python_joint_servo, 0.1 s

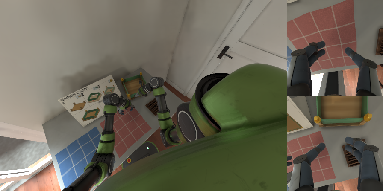R joints 15 -2 126 47 -106 90, 490 -237 983, 38 0 -92, -4 -100 -2, 50, tips 0 -34 146, 12 33 147, -12 33 147. L joints -32 11 105 35 -97 123, 437 -74 930, 0 3 -100, -17 -98 -3, 50, tips 0 34 146, 12 -33 146, -12 -33 146. Torso joints 664. Base. Camera 96 -35 1656, 47 -27 -84, -50 -87 0
right.servo_j([0.267, -0.035, 2.195, 0.825, -1.845, 1.567])
right.gripper.move(0.050)
right.move_thumb(0.000, -0.034, 0.146)
right.move_index(0.012, 0.033, 0.147)
right.move_middle(-0.012, 0.033, 0.147)
left.servo_j([-0.567, 0.186, 1.826, 0.613, -1.691, 2.141])
left.gripper.move(0.050)
left.move_thumb(0.000, 0.034, 0.146)
left.move_index(0.012, -0.033, 0.146)
left.move_middle(-0.012, -0.033, 0.146)
torso.move(0.664)
base.move(0.000, 0.000, 0.000)

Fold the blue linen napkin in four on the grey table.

right.servo_j([0.271, -0.036, 2.196, 0.827, -1.846, 1.565])
right.move_thumb(0.000, -0.035, 0.146)
right.move_index(0.012, 0.033, 0.146)
right.move_middle(-0.012, 0.033, 0.146)
left.servo_j([-0.569, 0.187, 1.827, 0.611, -1.690, 2.142])
base.move(-0.028, 0.029, 0.115)
